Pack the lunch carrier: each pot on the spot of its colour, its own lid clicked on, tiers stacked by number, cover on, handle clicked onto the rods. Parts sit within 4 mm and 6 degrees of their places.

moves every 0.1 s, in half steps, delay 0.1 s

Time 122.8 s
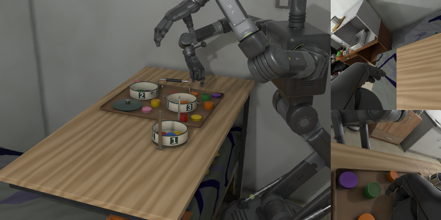C524 R543685756500600500547500412039t515509625i515584625m507543574r490541566l479539559e598614796 L510583573500600500600500508096t515512623i521394624m504394625r487393622l472396602e579593548

R573510503500434500500
R564510502501442498500
R559510501499452497500
R552512501499472497500
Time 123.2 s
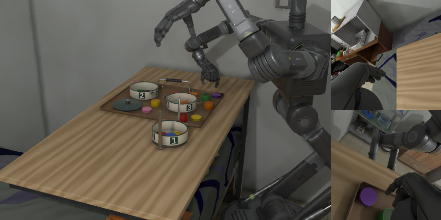C524 R561688757499600500585501447039t515509625i515584625m507543574r490541566l479539559e602615797 L510583573500600500600500508096t515512623i521394624m504394625r487393622l472396602e579593548

R545514501500488500500
R526510501
hold
R501500498
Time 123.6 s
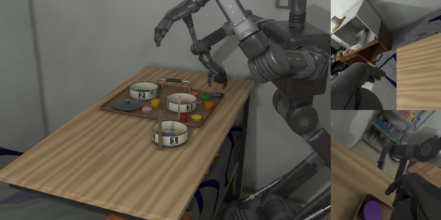C524 R569690757500600500591500458039t515509625i515584625m507543574r490541566l479539559e606614799 L510583573500600500600500508096t515512623i521394624m504394625r487393622l472396602e579593548

hold
hold
hold
R501508498
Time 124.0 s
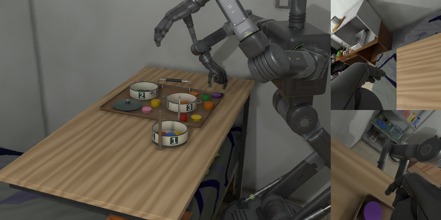C524 R569691757500600500591500458039t515509625i515584625m507543574r490541566l479539559e606614798 L510583573500600500600500508096t515512623i521394624m504394625r487393622l472396602e579593548

R501522498
R501536498
R500544500
R500540500e479502496
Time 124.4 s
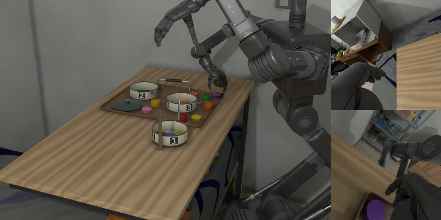C524 R569696757500600500591500458039t515509625i515584625m507543574r490541566l479539559e605615798 L510583573500600500600500508096t515512623i521394624m504394625r487393622l472396602e579593548

R501532498
R501514498500500500500
hold
R500500500i500497500
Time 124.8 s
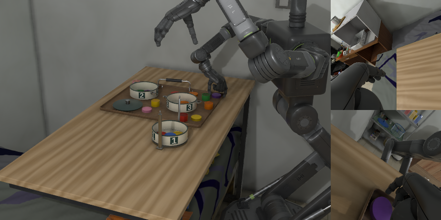C524 R569702757500600500591500458040t515509625i515586625m507543574r490541566l479539559e601616797 L510583573500600500600500508096t515512623i521394624m504394625r487393622l472396602e579593548

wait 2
Rt500505500i500499500
Rt500510500i500499500
Rt500510500i500499500
Rt500510500i500499500
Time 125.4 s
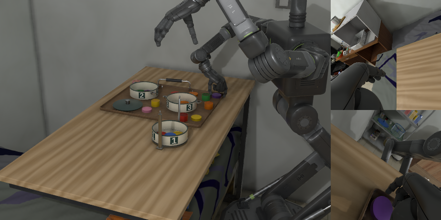C524 R569702757500600500591500458034t515516625i515586625m507543574r490541566l479539559e601616797 L510583573500600500600500508096t515512623i521394624m504394625r487393622l472396602e579593548

Rt500505500
Rt500500499i500494500
Rt501504499i501487500m500500497r500500497l500501498
Rt501511497i501481499l501500497
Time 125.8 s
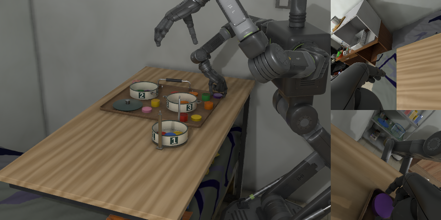C524 R569702757500600500591500458028t515521624i515586625m507543574r490541566l479539559e601616797 L510583573500600500600500508096t515512623i521394624m504394625r487393622l472396602e579593548

Rm500500497r500500497l501500497
Rt501514497i502480498m500500497r500500497l501501497
Rm500500497r500500497l500500498
Rm500500497r500500497l500500498
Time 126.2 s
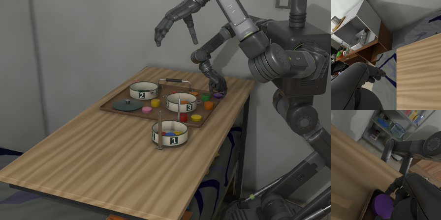C524 R570702757501600500591499458026t515522624i515583625m507543570r490541562l479539556e601616797 L510583573500600500600500508096t515512623i521394624m504394625r487393622l472396602e579593548

Ri501481498m500500497r500500497l500500498
Rm500500497l500501498
R497490501m500500497r499501498l500501498
R493474500m500501498
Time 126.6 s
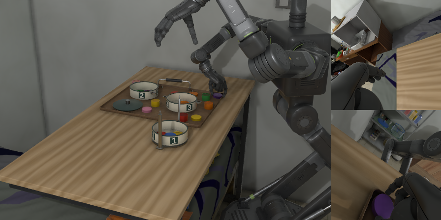C524 R570702757501600500591499458026t515522624i515583625m507543565r490541558l479540553e601616797 L510583573500600500600500508096t515512623i521394624m504394625r487393622l472396602e579593548

R477456499500502500500m500501498r500501499l500501499
R456444497500506500500t501515497i502482497m500501499r500501499l500501499
R445450497500522500500t501512498i501489498m500501499r500501499l500501499
R446466495500542500500t500508498i500492498r500501499
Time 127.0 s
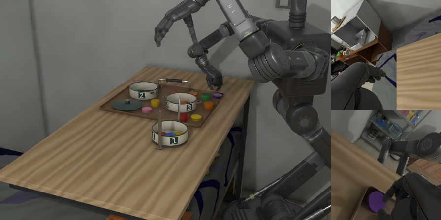C524 R563693757500600500589500455002t516536621i517563623m507544563r490542557l478541551e601615797 L510583573500600500600500508096t515512623i521394624m504394625r487393622l472396602e579593548

R445476497500558500500t499488504i498507503m500499511r500498510l501498509
R437480497500564500500i498508503r500498510
R425482498500564500500t499488503i499507502
R417484495500564500500
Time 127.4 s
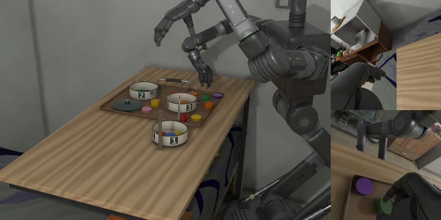C524 R551689756501600500565499424011t515528624i515567625m507543573r490540565l479539559e599614797 L510583573500600500600500508096t515512623i521394624m504394625r487393622l472396602e579593548

R410484495502564501500
R410484495502564501500e471496490
R410486495501564503500e475496491
R410490495501564503500e473496489
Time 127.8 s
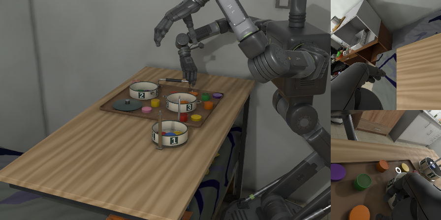C524 R533686755501600500526500403014t515527624i515568625m507543574r490540566l479539560e594615795 L510583573500600500600500508096t515512623i521394624m504394625r487393622l472396602e579593548

R411492496501564503500
R411494496500564500500
R411496496500564500500
R412500494502564501500
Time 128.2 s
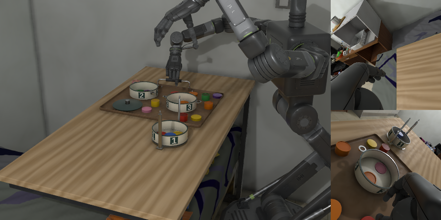C524 R514685755501600499481500402014t515527624i515568625m507543574r490540566l479539560e588614792 L510583573500600500600500508096t515512623i521394624m504394625r487393622l472396602e579593548

R412500494502564504500e470494484
R414502495501564503500
R421502495502564501500
R431502495502564501500
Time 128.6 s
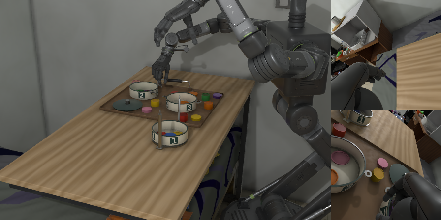C524 R496685754501600499440500420014t515527624i515568625m507543574r490540566l479539560e581614789 L510583573500600500600500508096t515512623i521394624m504394625r487393622l472396602e579593548

R440502496502558501500
R445504497501550503500
R450506496501534503500e465488474
R457510496502516501500e464498471
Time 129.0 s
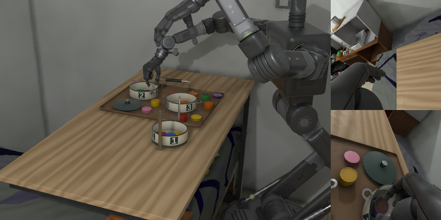C524 R484687753501600499415500448014t515527624i515568625m507543574r490540566l479539560e575613785 L510583573500600500600500508096t515512623i521394624m504394625r487393622l472396602e579593548

R469510499
R487506498
hold
hold
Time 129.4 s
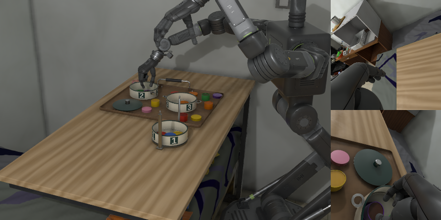C524 R478689753501600500413501451014t515527624i515568625m507543574r490540566l479539560e570613780 L510584573500600500600500508096t515512623i521394624m504394625r487393622l472396602e579593548

hold
R512486501t500497500i500502500
R526476501500498500500t500491500i500508500
R549476502500488500500t500486500i500513500
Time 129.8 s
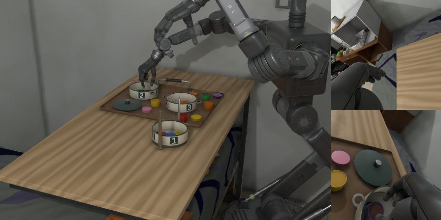C524 R480687753500600500413500451016t515525624i515569625m507544574r490540566l479539560e570613781 L510583573500600500600500508096t515512623i521394624m504394625r487393622l472396602e579593548

R573484503500474500500t500488500i500511500
R594494503500460500500
R607500502500450500500
R613504503500448500500i500501500
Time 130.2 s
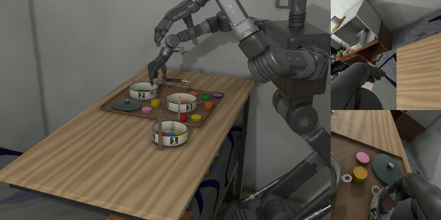C524 R492685753500600500421500438035t515512624i515581625m507544574r490540566l479539560e581612788 L510583573500600500600500508096t515512623i521394624m504394625r487393622l472396602e579593548

R614506502500450500500e572500533
R614506502500454500500
R614506502498454499500
R618506504499454497500
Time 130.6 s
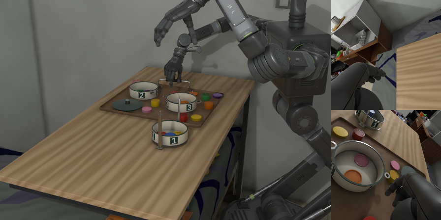C524 R517686754499600501450500414037t515511624i515582625m507544574r490540566l479539560e595613795 L510584573500600500600500508096t515512623i521394624m504394625r487393622l472396602e579594548

R616508503499454497500
R616508503501454498500
R616508503500452500500
R616508503500450500500
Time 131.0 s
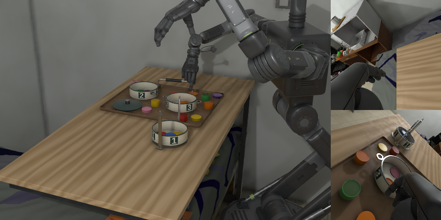C524 R540688755499600501479501402037t515511624i515582625m507544574r490540566l479539560e609613799 L510583573500600500600500508096t515512623i521394624m504394625r487393622l472396602e579593548

R614508502499448497500
R602508503499452497500
R585510502499458497500
R565512500501474498500
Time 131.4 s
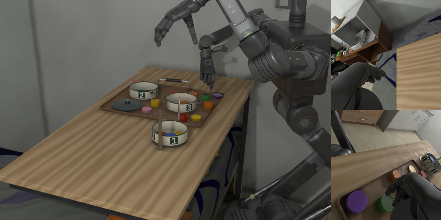C524 R561690756499600500513500401037t515511624i515582625m507544574r490540566l479539560e621613800 L510583573500600500600500508096t515512623i521394624m504394625r487393622l472396602e579593548

R546514499e531502501
R526508501e519506501
hold
R500498500
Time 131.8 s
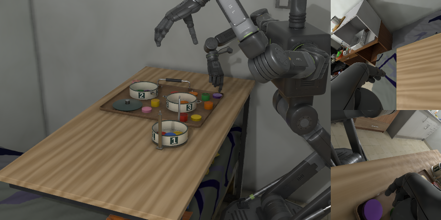C524 R569692756499600501521501402037t515511624i515582625m507544574r490540566l479539560e627613800 L511583573500600500600500508096t515512623i521394624m504394625r487393622l472396602e579594548

hold
hold
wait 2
R498500499
hold
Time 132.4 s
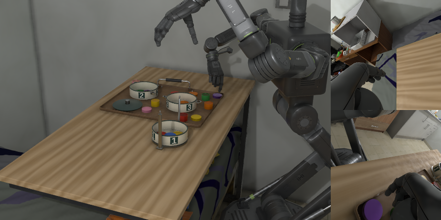C524 R569692756500600501521501402037t515511624i515582625m507544574r490540566l479539560e627613800 L510583573500600500600500508096t515512623i521394624m504394625r487393622l472396602e579593548

hold
hold
R501508498t500503500i500497500l500500499
R501518498t500509500i500492500m500500499r500500498l500500498
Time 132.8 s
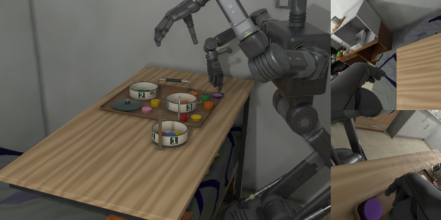C524 R569693756500600501520501402036t515511624i515582625m507544574r490540566l479539560e627613800 L510583573500600500600500508096t515512623i521394624m504394625r487393622l472396602e579593548

R501532498t500503500i500497500m499500500r500500499l500500499
R499538497t500499500i500502500r500500501l500500501
R498536499m500500501r500500501
R500526500
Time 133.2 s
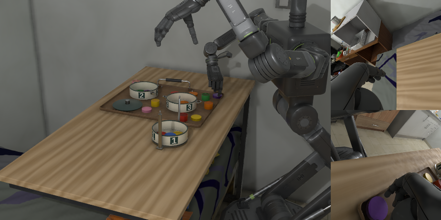C524 R569699756500600501521501402032t515515625i515579625m506544574r490540566l479539559e624613800 L510583573500600500600500508096t515512623i521394624m504394625r487393622l472396602e579593548

R501512498t500499500
R501504498
hold
hold
hold
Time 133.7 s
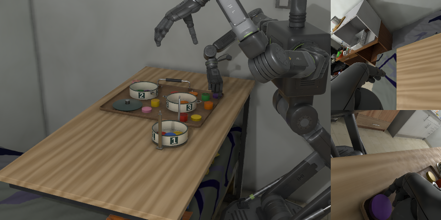C524 R569702756500600501521501402033t515514625i515580625m506544574r490540566l479539560e621613800 L510583573500600500600500508096t515512623i521394624m504394625r487393622l472396602e579593548

Rt500506500i500494500
Rt500511500i500489500
Rt500511500i500488500
Rt500502499i500497499m500500499l500500499
R500500500500500500500t501508498i502490498m500500497r500500498l500500498
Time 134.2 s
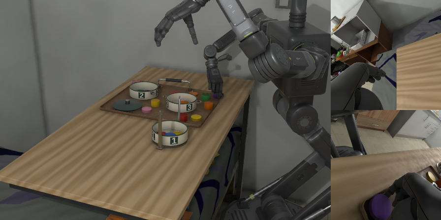C524 R569702756500600500521501402027t515518625i514577626m506544574r490540566l479539560e621613800 L510583573500600500600500508096t515512623i521394624m504394625r487393622l472396602e579593548

Rt501516497i502484497r500500497l501500497
R496490499t502517497m500500497r500500497
R487476498t502518497i502483497m500500497r500500497l501501497
R468464498500506500500i502483497m500500497r500500497
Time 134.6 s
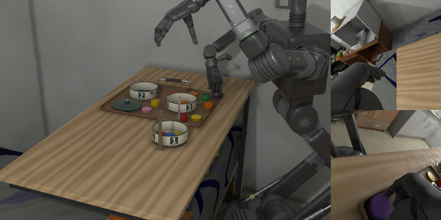C524 R568701756500600500521500402026t515518624i515575625m506544571r490540563l479539557e621613800 L510583573500600500600500508096t515512623i521394624m504394625r487393622l472396602e579593548

R445460497500516500500m500500497r500500497l500500498
R420460497500532500500t501518496m500500497r500500497l500500498
R404462496500544500500
R394464497500550500500m500500497r500501497l500501498
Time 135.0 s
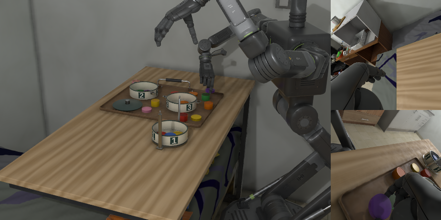C524 R556694756500600500506500400026t515519624i515576625m506544567r490540559l479540554e618613800 L510583573500600500600500508096t515512623i521394624m504394625r487393622l472396602e579593548

R391468494499548502500
R391470494499546502500
R390474496502546501500i502482496m500501498r499501499l500501499
R387480497502546501500
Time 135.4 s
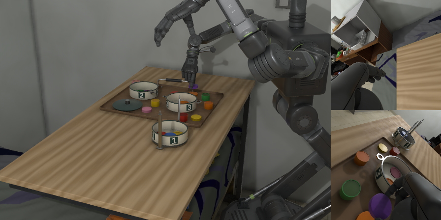C524 R534688755500600500472500404026t515519624i515576625m506544564r490541557l479541552e608613799 L510583573500600500600500508096t515512623i521394624m504394625r487393622l472396602e579593548

R388484495502546501500e430490482
R388490495501546503500r500502499l500500499
R385492495501546503500
R390500496500548500500
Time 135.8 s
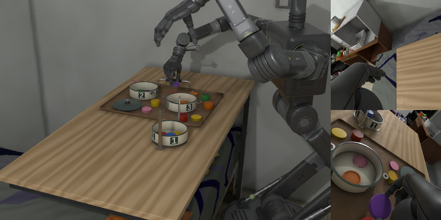C524 R511685754500600500443500418026t515519624i515575625m506545563r490543556l478542551e594612795 L510583573500600500600500508096t515512623i521394624m504394625r487393622l472396602e579593548

R390502496502550501500
R396506498502550501500
R407508498502546501500e431494456
R426510499502534501500e443496459
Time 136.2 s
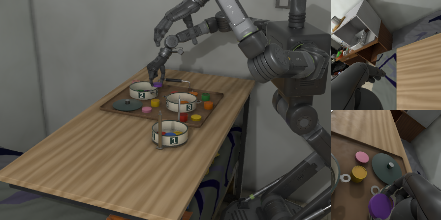C524 R488686753501600499419500442026t515519624i515575625m506545563r490543556l478542551e579612788 L510583573500600500600500508096t515512623i521394624m504394625r487393622l472396602e579593548

R445512499501518503500e456504466
R469512499
R487506498
R498500499502500501500
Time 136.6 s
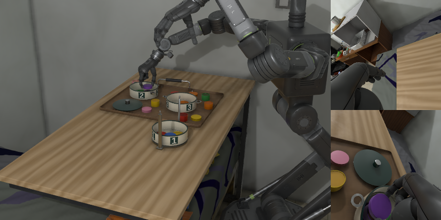C524 R478688753500600499413500452026t515519624i515575625m506545563r490543556l478542551e570612781 L510583573500600500600500508096t515512623i521394624m504394625r487393622l472396602e579593548

hold
hold
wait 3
R504496501
hold
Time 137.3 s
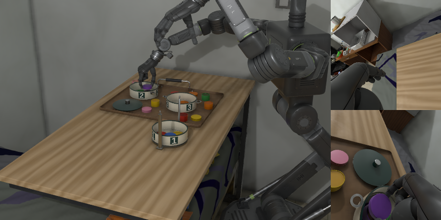C524 R478689753500600500413500452026t515519624i515575625m506545563r490543556l478542551e569613780 L510583573500600500600500508096t515512623i521394624m504394625r487393622l472396602e579593548

hold
hold
R499506504t501522495i502479495
R499516509503500499500t503533490i504468490m500500501r500500501l501500501
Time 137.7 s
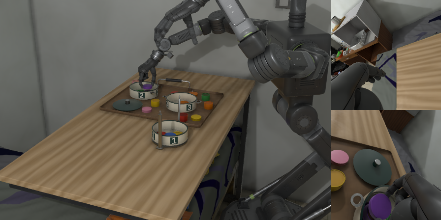C524 R478688753500600500413500452026t515519624i515575625m506545563r490543556l478542551e570612780 L510583573500600500600500508096t515512623i521394624m504394625r487393622l472396602e579593548

R500524507t503537488i504465488
R501524503i504464487
R503522502m500500499r500500499
R503518499500500500500t502530491i500471491l500500499
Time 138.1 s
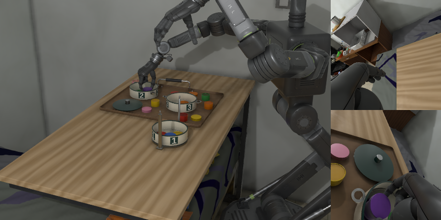C524 R478693755500600501413501452024t513520624i528573626m506545564r490543557l479542552e569615779 L510583573500600500600500508096t515512623i521394624m504394625r487393622l472396602e579593548

R503516499t511529491i486473490
R500516500t517531490i489468488
R500516500t515532491i499469490
R503518499t508528493i501476494
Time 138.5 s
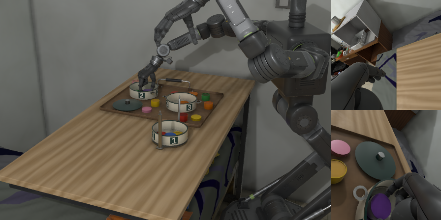C524 R477696755500600501412500452025t517519624i515574625m506545563r490543556l478542551e568617779 L510583573500600500600500508096t515512623i521394624m504394625r487393622l472396602e579593548

R506518499t502531491i504473492
R506518499t500535489i505470490
Rt501538487i506466488
hold
Rt501537487
R506510499t500520496i503482496
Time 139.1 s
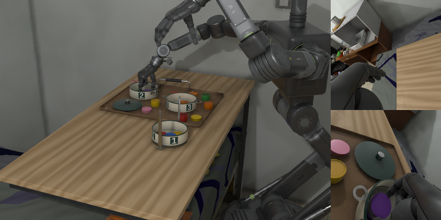C524 R477697755500600501412500452025t519519624i514574625m506545563r490543556l478542551e568618778 L511583573500600500600500508096t515512623i521394624m504394625r487393622l472396602e579593548

R506498499t500499500i500499500
R506492499i500501500
Rt500499500i500501500
R503490499t500499500i500501500
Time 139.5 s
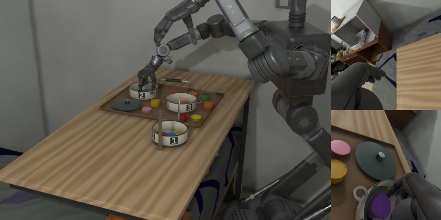C524 R478696754501600501413501451028t519517624i514576625m506545563r490543556l478542551e568617779 L510584573500600500600500508096t515512623i521394624m504394625r487393622l472396602e579593548

R503482499t500498500i500502500
R503474499t499494500i501506500m500499504r500499504l500499503
R503472499t497495500m500499506
R503478499t497498500i501502500m500500506r500498507l501498506
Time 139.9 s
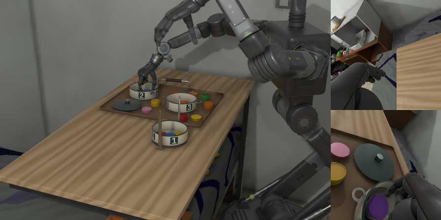C524 R478693755500600501413501451034t519513624i514581625m506544565r490542558l478541552e569616779 L510583573500600500600500508096t515512623i521394624m504394625r487393622l472396602e579593548

R503488499t497500500m500500506l500500503
Rm500500505r500501503l500500503
Rm500500504r500500502l500500502
Rr500500502
